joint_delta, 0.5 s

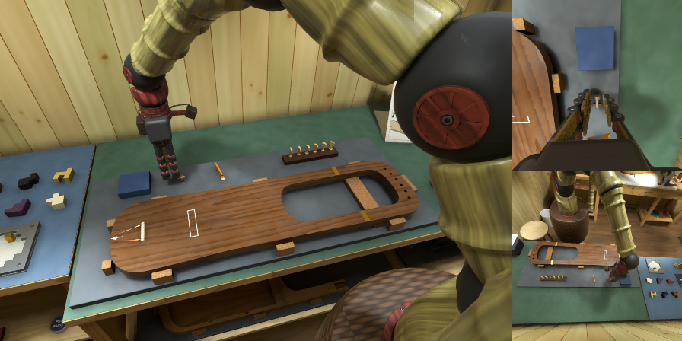R joints -35 37 23 70 0 50 -59, 600 406 65, 0 0 -100, 100 7 0, 26. Torso joints 254. Camera -37 298 622, 72 -14 -68, -19 -98 0

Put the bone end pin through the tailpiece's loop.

R499507502497500493501500
